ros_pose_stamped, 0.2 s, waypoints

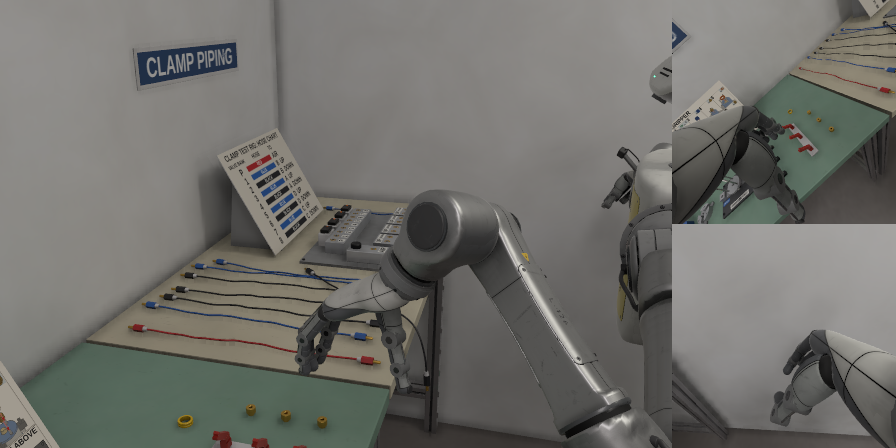R 206 -711 951, 57 -3 -82, -6 -100 0, 17, tips 16 28 124, 17 75 126, 6 47 80, -11 43 71. L 402 528 1052, 0 0 -100, -100 0 0, 104, tips 9 10 133, 25 -112 135, 7 -113 135, -11 -113 131. Base. Camera 120 1146 1469, 43 -85 -32, -89 -45 -1
right_pose: {position: {x: 0.2060, y: -0.7112, z: 0.9506}, orientation: {x: 0.953, y: -0.027, z: 0.301, w: 0.009}}
right_gripper: {position: 0.0167}
right_thumb: {thumb_x: 0.0158, thumb_y: 0.0281, thumb_z: 0.1243}
right_index: {index_x: 0.0170, index_y: 0.0753, index_z: 0.1265}
right_middle: {middle_x: 0.0063, middle_y: 0.0466, middle_z: 0.0799}
right_ring: {ring_x: -0.0107, ring_y: 0.0434, ring_z: 0.0714}
left_pose: {position: {x: 0.4020, y: 0.5281, z: 1.0524}, orientation: {x: 0.707, y: -0.707, z: 0.000, w: 0.001}}
left_gripper: {position: 0.1037}
left_thumb: {thumb_x: 0.0088, thumb_y: 0.0099, thumb_z: 0.1331}
left_index: {index_x: 0.0249, index_y: -0.1124, index_z: 0.1349}
left_middle: {middle_x: 0.0065, middle_y: -0.1126, middle_z: 0.1353}
left_ring: {ring_x: -0.0113, ring_y: -0.1132, ring_z: 0.1313}
base: {forward: 0.0000, left: 0.0000, turn_left: 0.000}

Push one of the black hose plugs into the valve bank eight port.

right_pose: {position: {x: 0.2062, y: -0.7112, z: 0.9507}, orientation: {x: 0.953, y: -0.027, z: 0.301, w: 0.009}}
right_gripper: {position: 0.0569}
right_thumb: {thumb_x: 0.0101, thumb_y: -0.0031, thumb_z: 0.1342}
right_index: {index_x: 0.0159, index_y: 0.1065, index_z: 0.1354}
right_middle: {middle_x: 0.0062, middle_y: 0.0467, middle_z: 0.0801}
right_ring: {ring_x: -0.0107, ring_y: 0.0433, ring_z: 0.0708}
left_pose: {position: {x: 0.4021, y: 0.5282, z: 1.0524}, orientation: {x: 0.707, y: -0.707, z: 0.000, w: 0.000}}
base: {forward: 0.0000, left: 0.0001, turn_left: 0.000}
